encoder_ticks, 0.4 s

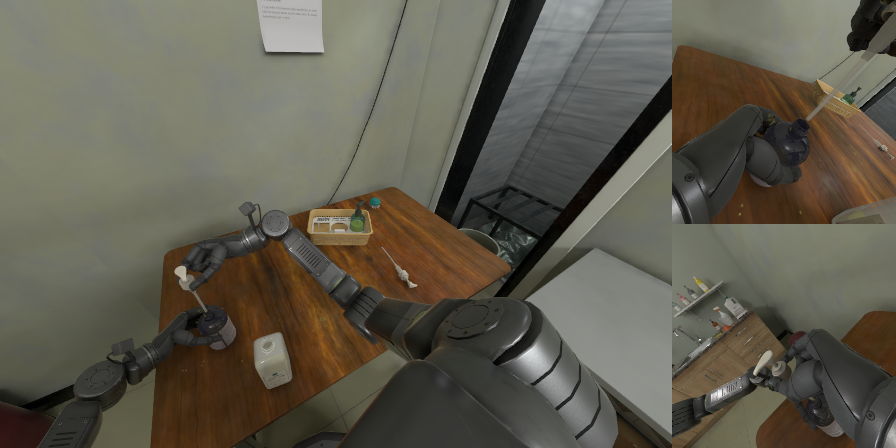R joints 34 14 -13 88 84 -73 22, 499 -26 266, -38 86 -34, 91 40 2, 11, tips 15 29 124, 15 66 125, 7 45 63, -10 43 56, -22 42 51. L joints 36 20 -47 67 107 -42 -5, 500 -26 75, -34 -84 -43, -93 37 0, 62, tips 15 -8 124, 21 -84 125, 4 -86 125, -13 -87 122, -27 -82 109. Torso joints 320. Base. Head -42 38. Camera 68 -58 673, 57 -53 -63, -67 -74 2
2440,2210,1898,3051,3001,1219,2304,11,15,29,124,15,66,125,7,45,63,-10,43,56,-22,42,51,2458,2274,1515,2808,3260,1566,1991,62,15,-8,124,21,-84,125,4,-86,125,-13,-87,122,-27,-82,109,320,0,0,2048,1571,2481

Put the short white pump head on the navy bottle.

2426,2207,1898,3037,3002,1226,2277,0,16,49,118,18,46,119,7,45,63,-10,43,56,-21,42,51,2459,2274,1515,2807,3260,1565,1991,47,15,-36,121,20,-68,123,4,-75,123,-12,-85,122,-27,-81,109,320,0,0,2048,1571,2481
